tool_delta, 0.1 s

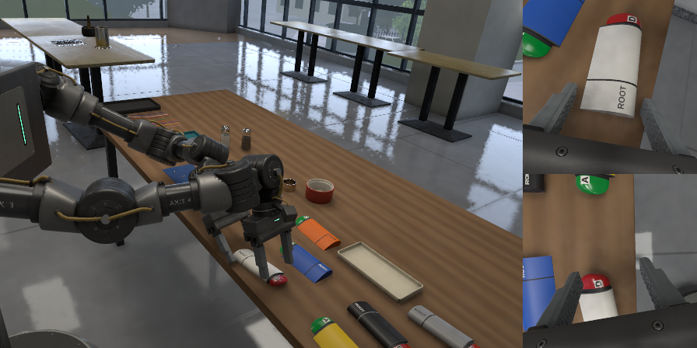R 74 568 707, 23 94 -25, -71 -1 -71, 66. L 0 632 833, 50 70 -50, -71 0 -71, 74. Camera 647, 3 45 89, 100 -7 0

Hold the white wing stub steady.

R501499500 L498500502500499500500
